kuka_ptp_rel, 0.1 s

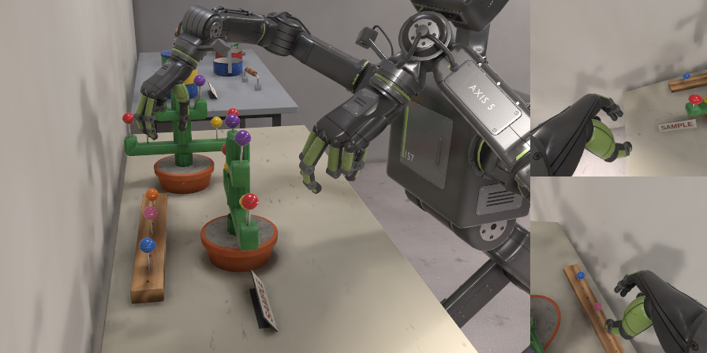R joints 121 40 -104 81 97 -67 25, 585 -194 271, -2 -2 -100, 95 30 -2, 52, tips 15 13 124, 24 80 126, 6 81 125, -10 40 66, -22 39 59. L joints 104 60 -58 116 86 -103 66, 421 244 319, 3 -18 -98, -99 -16 0, 49, tips 15 -15 124, 24 -79 125, 7 -79 126, -10 -40 66, -21 -39 60. Torso joints 285. Base. Camera 754 917 640, -30 -87 -40, -95 32 0

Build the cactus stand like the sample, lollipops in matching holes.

R: PTP_REL {A1 -2.53, A2 0.21, A3 -0.21, A4 -0.65, A5 -1.38, A6 2.39, A7 0.00}
R: GRIP(51.9)
L: GRIP(49.1)
